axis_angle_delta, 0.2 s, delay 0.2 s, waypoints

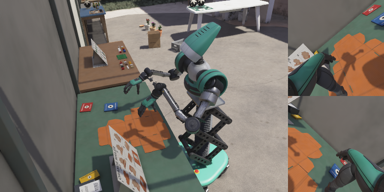R 509 -253 177, 37 3 -93, 91 19 37, 96, tips 15 -12 123, 21 106 124, 4 106 125, -13 107 122, -28 104 102. L 460 73 189, 0 0 -100, -100 0 0, 96, tips 15 12 123, 21 -106 124, 4 -106 125, -13 -107 122, -28 -104 102. Base. Camera 722 1332 1122, -16 -83 -53, -97 24 -8

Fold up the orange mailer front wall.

right position: -0.4 0.2 -0.3; rotation: 0.61 0.72 -0.35 2.9; thumb: 0.0 0.0 0.0; middle: 0.0 -0.3 0.0; ring: 0.0 0.0 0.0
left position: 0.0 0.0 0.0; rotation: -0.30 0.85 0.42 0.2
base: 0.0 0.1 0.0
